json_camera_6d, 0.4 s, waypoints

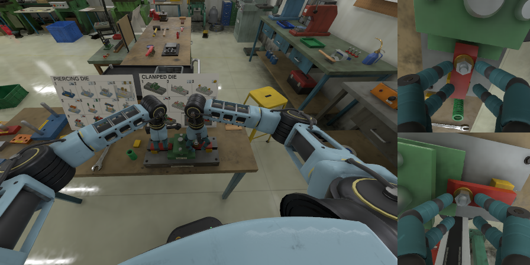R -7 61 612, 1 67 74, 98 -17 13, 27, tips 19 -22 131, 19 22 131, -19 21 131, -19 -21 131. L -171 54 619, -8 63 77, 19 77 -60, 28, tips 19 22 131, 19 -22 131, -19 -21 131, -19 21 131. Base. Camera 624, 0 -61 -79
{"right": {"position": [-0.007, 0.061, 0.612], "rotation": [-0.214, -0.720, 0.660, 0.977, -0.167, 0.134], "gripper": 0.027, "thumb": [0.019, -0.022, 0.131], "index": [0.019, 0.022, 0.131], "middle": [-0.019, 0.021, 0.131], "ring": [-0.019, -0.021, 0.131]}, "left": {"position": [-0.171, 0.054, 0.619], "rotation": [0.977, -0.100, 0.187, 0.194, 0.773, -0.604], "gripper": 0.028, "thumb": [0.019, 0.022, 0.131], "index": [0.019, -0.022, 0.131], "middle": [-0.019, -0.021, 0.131], "ring": [-0.019, 0.021, 0.131]}, "base": [0.000, 0.000, 0.000]}

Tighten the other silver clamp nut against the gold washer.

{"right": {"position": [0.004, 0.055, 0.619], "rotation": [-0.875, -0.324, 0.359, 0.478, -0.693, 0.540], "gripper": 0.028, "thumb": [0.018, -0.023, 0.131], "index": [0.019, 0.022, 0.131], "middle": [-0.019, 0.021, 0.131], "ring": [-0.019, -0.021, 0.131]}, "left": {"position": [-0.163, 0.064, 0.611], "rotation": [0.472, -0.639, 0.607, 0.881, 0.373, -0.292], "gripper": 0.027, "thumb": [0.019, 0.022, 0.131], "index": [0.019, -0.022, 0.131], "middle": [-0.019, -0.021, 0.131], "ring": [-0.019, 0.021, 0.130]}, "base": [0.000, 0.000, 0.000]}
